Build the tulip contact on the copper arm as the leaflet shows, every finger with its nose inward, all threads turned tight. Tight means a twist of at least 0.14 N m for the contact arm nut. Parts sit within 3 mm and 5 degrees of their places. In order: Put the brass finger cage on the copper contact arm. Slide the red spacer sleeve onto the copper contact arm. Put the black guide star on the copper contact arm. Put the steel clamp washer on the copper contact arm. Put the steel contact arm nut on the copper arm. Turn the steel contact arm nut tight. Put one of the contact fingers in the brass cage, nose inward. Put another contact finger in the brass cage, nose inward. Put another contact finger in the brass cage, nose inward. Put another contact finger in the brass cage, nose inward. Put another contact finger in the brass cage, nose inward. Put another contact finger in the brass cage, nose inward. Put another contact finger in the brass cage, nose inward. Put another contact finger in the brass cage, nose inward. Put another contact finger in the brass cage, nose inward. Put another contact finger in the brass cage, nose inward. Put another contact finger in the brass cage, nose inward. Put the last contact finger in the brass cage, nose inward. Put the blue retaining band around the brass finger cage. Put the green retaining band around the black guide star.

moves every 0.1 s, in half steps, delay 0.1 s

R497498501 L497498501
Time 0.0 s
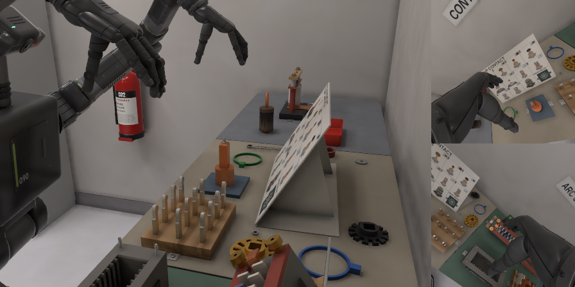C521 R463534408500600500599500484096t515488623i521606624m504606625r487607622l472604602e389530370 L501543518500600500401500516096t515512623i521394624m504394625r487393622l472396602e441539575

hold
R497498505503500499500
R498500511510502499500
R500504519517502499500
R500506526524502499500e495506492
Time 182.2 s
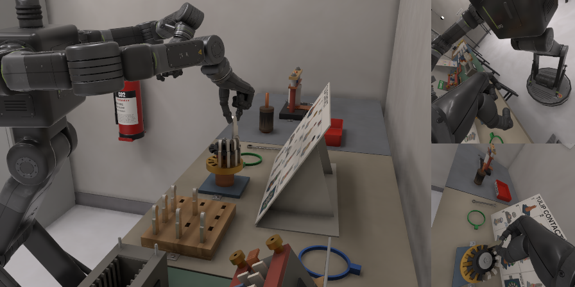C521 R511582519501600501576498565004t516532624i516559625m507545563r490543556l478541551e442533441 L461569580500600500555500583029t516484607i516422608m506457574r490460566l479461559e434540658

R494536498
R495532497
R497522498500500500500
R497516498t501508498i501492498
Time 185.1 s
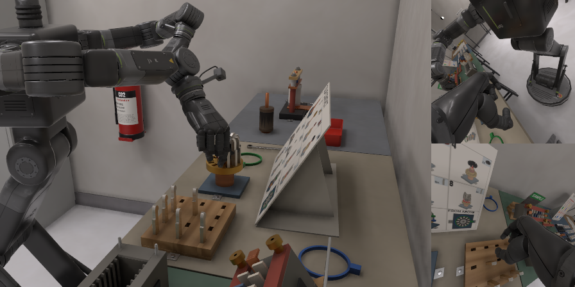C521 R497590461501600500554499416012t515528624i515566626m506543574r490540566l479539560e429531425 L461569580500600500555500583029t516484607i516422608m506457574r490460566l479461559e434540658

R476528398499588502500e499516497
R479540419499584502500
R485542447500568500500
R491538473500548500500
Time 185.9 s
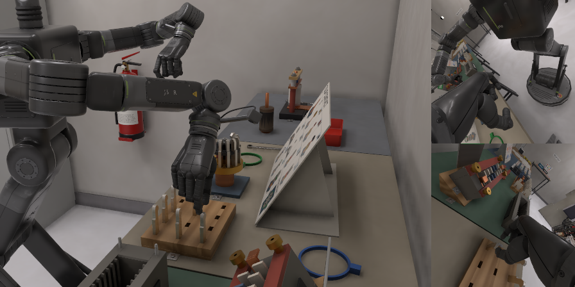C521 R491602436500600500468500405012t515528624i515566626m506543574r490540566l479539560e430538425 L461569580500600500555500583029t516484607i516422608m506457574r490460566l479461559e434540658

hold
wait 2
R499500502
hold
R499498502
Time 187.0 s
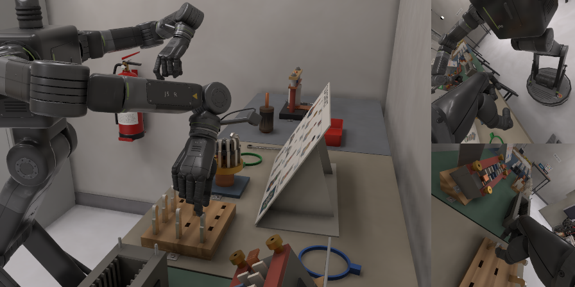C521 R491605436500600500469500405012t515528624i515566626m506543574r490540566l479539560e430539426 L460569580500600500555500583029t516484607i516422608m506457574r490460566l479461559e434540658

R500522500t500502500i500496500
R497514501t500504500i500494500
R497504501500500500500t500504500i501494500
Rt500504500i501493499
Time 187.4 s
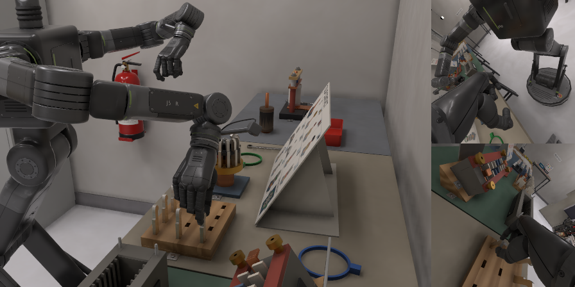C521 R491609436500600500469500405007t515530624i515562626m506543574r490540566l479539560e431541426 L461569580500600500555500583029t516484607i516422608m506457574r490460566l479461559e434540658

Rt500499500i500497499
Rt501506498i501492497m500500499r500500499l500500499
Rt501514496i502487496m500500497r500500497l500500497
Rt502519494i503484494
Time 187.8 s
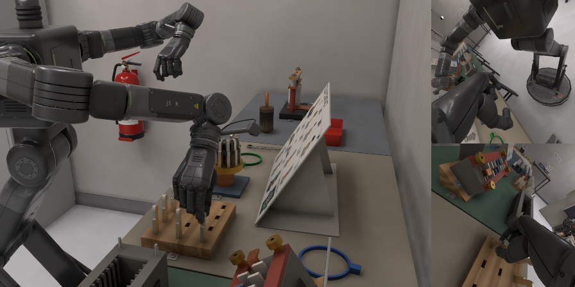C521 R491609436500600500469500405006t515531624i516559625m506544574r490540565l479539559e431541426 L461569580500600500555500583029t516484607i516422608m506457574r490460566l479461559e434540658

R497492501t502517494m500500497r500500497l501500497
R497474501t502517495i503484494m500500497r500500497
R498452503500496500500m500500497r500500497l501501498e497474498
R502436516500472500500m500500497r500500497l500500498e492462495
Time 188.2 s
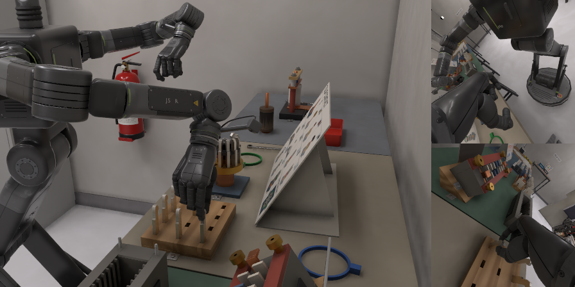C521 R491606436500600500469500405004t515532624i517559625m506544569r490540561l479539555e431541426 L461569580500600500555500583029t516484607i516422608m506457574r490460566l479461559e434540658

R505430532500444500500
R505438558499424502500m500500497r500501497l500500498
R510438580498414499500
R514446595498408499500m500500497l500501498e492470497
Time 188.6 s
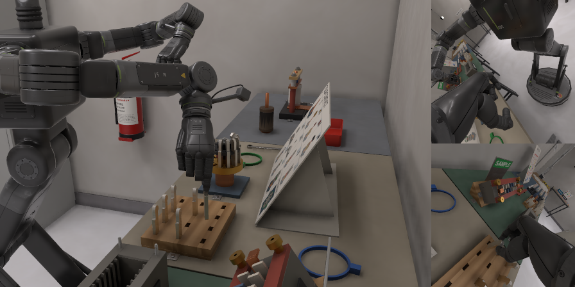C521 R493593445499600500512500401004t515532624i517559626m506544566r490540558l479540553e428533424 L460569580500600500555500583029t516484607i516422608m506457574r490460566l479461559e434540658

R516450599500410500500e498470503
R516452604500410500500m500501498r499501499l500501499e499474504
R514456602501412498500e499482504
R514452602501410498500e501484506
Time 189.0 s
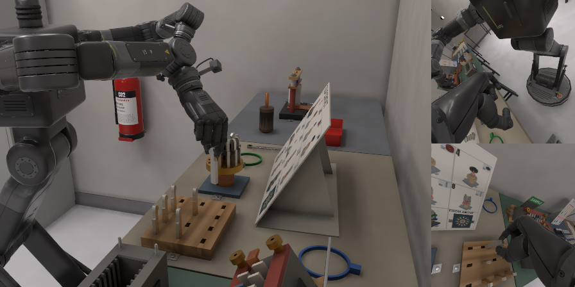C521 R497583466500600499571499429004t515532624i517559626m506545563r490541557l478541551e427527424 L461569580500600500555500583029t516484607i516422608m506457574r490460566l479461559e434540658

R514452602501410498500t503517494r500502499l500501499e503486507
R515450601501410498500e506488509
R514452602501410498500e513490516
R516450604501410498500e521492523
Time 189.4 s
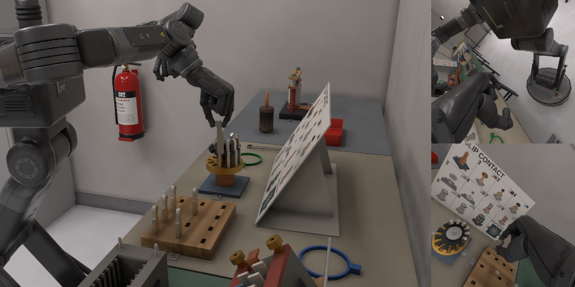C521 R501573488502600499599498487004t516532624i517559626m506545563r490543556l478542551e428524426 L460569580500600500555500583029t516484607i516422608m506457574r490460566l479461559e434540658

R516452604503408499500e528498530
R516454599503408499500e535504537
R517462595503410499500e543512547
R515480584503410499500e547526552
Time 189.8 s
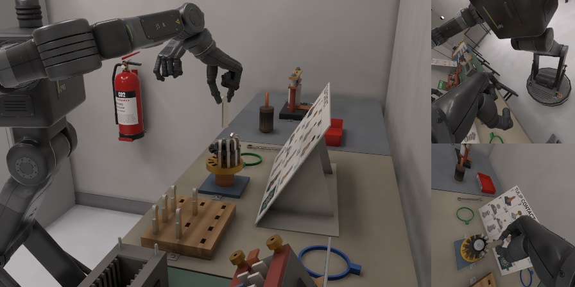C521 R504564509502600500586498552004t516533624i517559626m506545563r490543556l478542550e434523432 L461569580500600500555500583029t516484607i516422608m506457574r490460566l479461559e434540658

R509508566503412499500e545544551
R505544537503424499500e535558537
R500574512503438499500e523564523
R498572496503466499500
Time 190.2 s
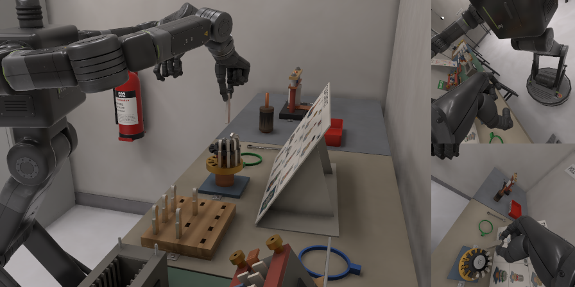C521 R507569521501600502542498591004t516533624i517559626m506545563r490543556l478542550e443531443 L461569580500600500555500583029t516484607i516422608m506457574r490460566l479461559e434540658

R496554495
R497526498501498498500
hold
R498498499
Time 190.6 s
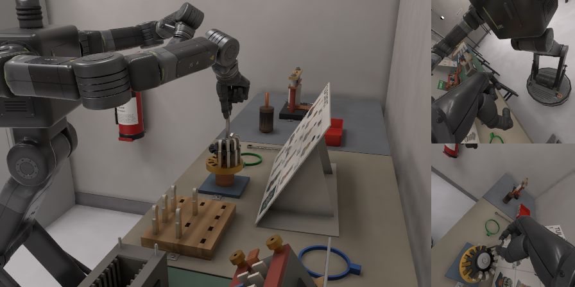C521 R507579521501600503532496595004t516533624i517559626m506545563r490543556l478542550e444539443 L460569580500600500555500583029t516484607i516422608m506457574r490460566l479461559e434540658

hold
hold
Rt504517495
hold
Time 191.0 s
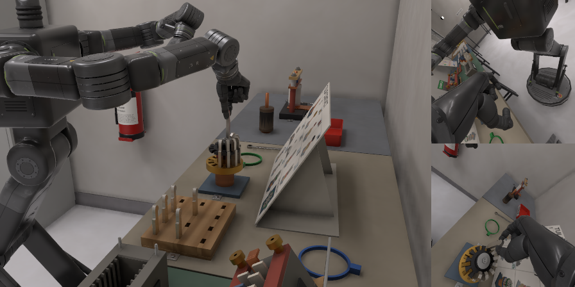C521 R507579521501600503533496594004t516533624i517559626m506545563r490543556l478542550e444539443 L461569580500600500555500583029t516484607i516422608m506457574r490460566l479461559e434540658

R497496498
hold
hold
hold
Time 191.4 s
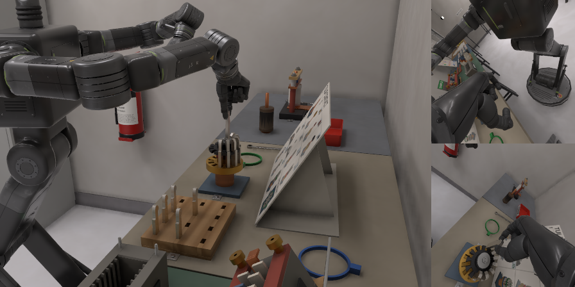C521 R507579521501600503533496594004t518532624i517559626m506545563r490543556l478542550e444539443 L461569580500600500555500583029t516484607i516422608m506457574r490460566l479461559e434540658

R498502499497496501500
R498506499496492499500
R498510499t501517494
R498510499
R498506499
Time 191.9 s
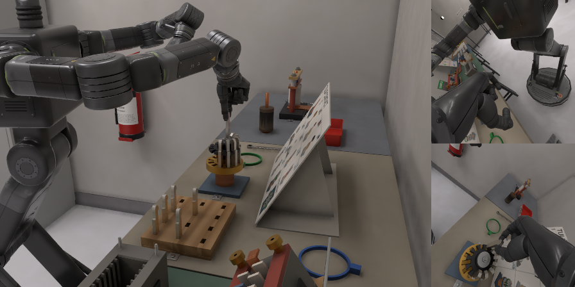C521 R507580521501600501529498596004t518532624i517559626m506545563r490543556l478542550e445540444 L461569580500600500555500583029t516484607i516422608m506457574r490460566l479461559e434540658

hold
hold
hold
R497518498500498500500
R495536497
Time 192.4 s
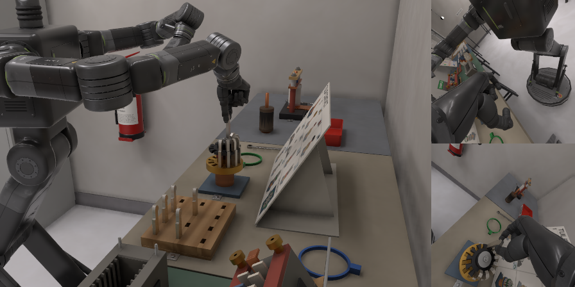C521 R507582521501600501529498596004t518533624i517559626m506545563r490543556l478542550e445540444 L461569580500600500555500583029t516484607i516422608m506457574r490460566l479461559e434540658

R496542495
R498534496
R497526498
R497520498t500513496i501487496e500504500
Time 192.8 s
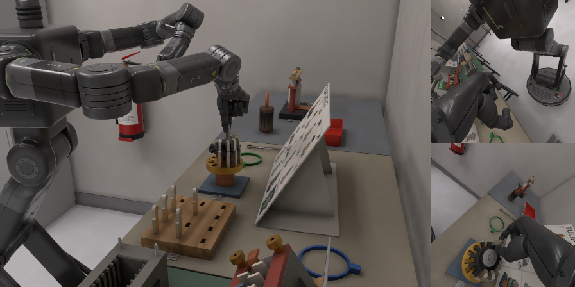C521 R507590520501600501528498596004t518533624i517559626m506545563r490543556l478542550e445545444 L461569580500600500555500583029t516484607i516422608m506457574r490460566l479461559e434540658

R497510498t500504499i500496499
Rt500499500i500500499
Rt500498500i500501500
Rt500498500i500501500
